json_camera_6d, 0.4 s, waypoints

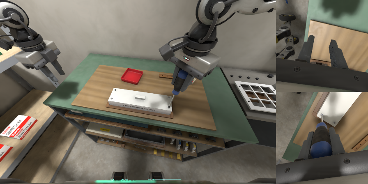R 140 -26 339, 0 64 77, -56 -64 53, 29. L -339 -70 423, 0 64 77, 19 -76 63, 33. Base. Head 0 50. Camera 450, 0 -64 -77
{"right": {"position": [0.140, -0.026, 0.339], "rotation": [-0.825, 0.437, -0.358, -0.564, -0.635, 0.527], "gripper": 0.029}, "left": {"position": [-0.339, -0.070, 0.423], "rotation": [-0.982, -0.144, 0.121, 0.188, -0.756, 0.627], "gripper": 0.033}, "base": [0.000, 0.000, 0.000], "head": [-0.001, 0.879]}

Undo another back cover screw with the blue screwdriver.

{"right": {"position": [0.139, -0.025, 0.341], "rotation": [-0.055, 0.769, -0.636, -0.998, -0.040, 0.038], "gripper": 0.000}, "left": {"position": [-0.339, -0.070, 0.423], "rotation": [-0.982, -0.144, 0.121, 0.188, -0.756, 0.627], "gripper": 0.033}, "base": [0.000, 0.000, 0.000], "head": [0.000, 0.878]}
